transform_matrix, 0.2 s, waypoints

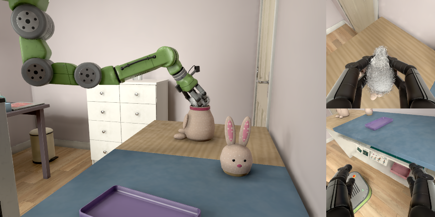R 303 -356 81, 51 64 -58, 76 -65 -5, 126, tips 18 -74 147, 18 74 147, -18 74 147, -18 -74 147. L 534 642 164, 35 54 -77, 83 -55 0, 10, tips 18 13 147, 18 -13 147, -18 -12 147, -18 13 147. Base. Camera 928 -317 334, -51 84 -19, 85 52 -1
right matrix: 0.406 0.758 0.510 0.303 0.412 -0.651 0.638 -0.356 0.816 -0.049 -0.577 0.081; gripper: 0.126; thumb: 0.018 -0.074 0.147; index: 0.018 0.074 0.147; middle: -0.018 0.074 0.147; ring: -0.018 -0.074 0.147
left matrix: 0.423 0.834 0.354 0.534 0.638 -0.552 0.538 0.642 0.644 -0.001 -0.765 0.164; gripper: 0.010; thumb: 0.018 0.013 0.147; index: 0.018 -0.013 0.147; middle: -0.018 -0.012 0.147; ring: -0.018 0.013 0.147
base: 0.000 0.000 0.000

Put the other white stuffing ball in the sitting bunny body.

right matrix: 0.406 0.758 0.511 0.303 0.411 -0.651 0.638 -0.356 0.816 -0.049 -0.576 0.081
left matrix: 0.423 0.834 0.355 0.535 0.638 -0.552 0.538 0.642 0.644 -0.001 -0.765 0.170; gripper: 0.012; thumb: 0.018 0.017 0.147; index: 0.018 -0.016 0.147; middle: -0.018 -0.016 0.147; ring: -0.018 0.016 0.147
base: 0.000 0.000 -0.001
